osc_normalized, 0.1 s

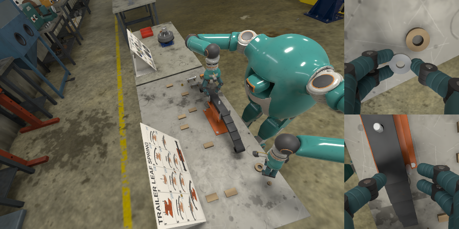R 363 -114 205, 7 16 -98, 95 -32 2, 37, tips 0 -27 145, 12 27 147, -12 27 147. L 361 352 90, 0 0 -100, -68 -73 0, 19, tips 0 19 145, 12 -18 147, -12 -17 146. Base. Camera 748 468 864, -13 -63 -77, -91 38 -17

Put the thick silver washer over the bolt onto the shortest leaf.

[0.019, -0.146, -0.026, -0.008, 0.011, -0.084, 0.48, 0.000, 0.000, 0.000, 0.000, 0.000, 0.000, 0.000, 0.000, 0.000, -0.008, -0.133, 0.057, 0.000, 0.000, 0.000, 0.94, 0.000, 0.000, 0.000, 0.000, 0.000, 0.000, 0.000, 0.000, 0.000, 0.000, 0.000, 0.000]
